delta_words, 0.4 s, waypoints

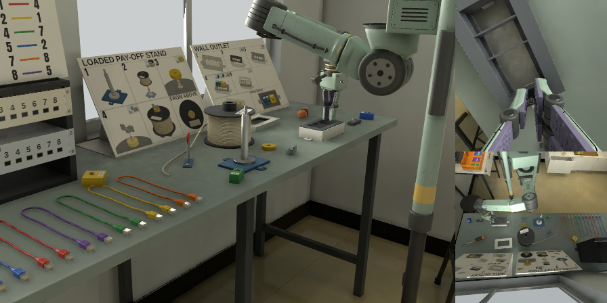R 354 409 1679, 0 100 0, -43 0 90, 8. Base. Camera 464, 0 31 95, 100 -1 0

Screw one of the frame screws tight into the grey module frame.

R away 1 cw 12 close 8 B500500500
